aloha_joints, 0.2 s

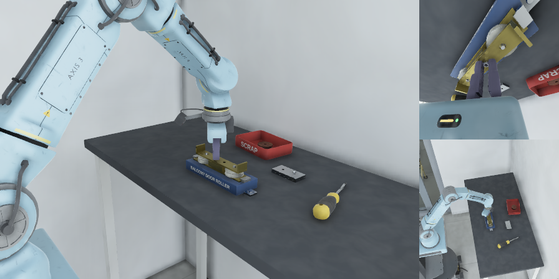R joints -15 35 -6 95 -11 58 30, 587 99 63, 1 0 -100, 63 78 1, 10. Torso joints 433. Base. Camera 9 -577 412, 60 73 -33, 77 -63 1
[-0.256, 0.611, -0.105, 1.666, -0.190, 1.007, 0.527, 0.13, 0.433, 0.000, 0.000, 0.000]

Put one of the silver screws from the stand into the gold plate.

[-0.343, 0.623, -0.240, 1.663, -0.094, 1.017, 0.916, 0.00, 0.433, 0.000, 0.000, 0.000]
